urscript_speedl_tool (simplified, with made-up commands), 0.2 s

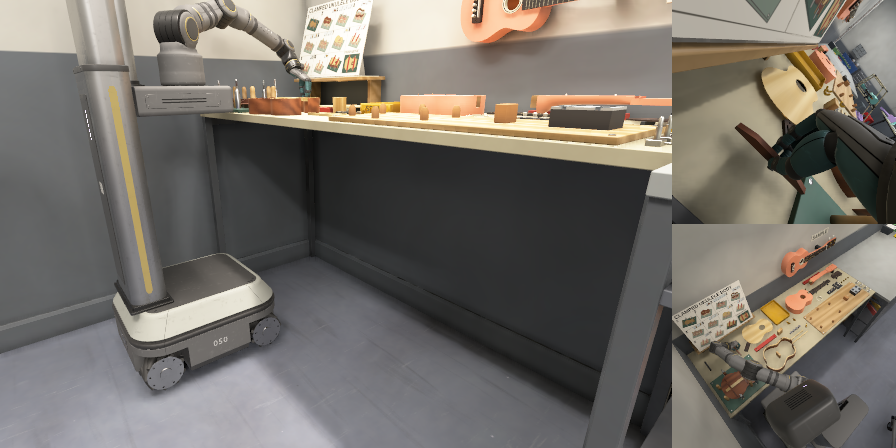R -127 32 1690, 0 100 0, 67 -1 -74, 4, tips 13 30 105, 18 46 106, 3 46 105. Base. Camera 877, 0 32 95, 100 1 0

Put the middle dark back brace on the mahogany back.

speedl(in_tool([-0.077, -0.017, -0.093, -0.05, -0.01, -0.09]), a=5)
rq_move(255)
set_thumb([0.000, 0.000, 0.000])
set_index([0.000, 0.000, 0.000])
set_middle([0.000, 0.000, 0.000])
set_base([0.000, 0.000, 0.00])
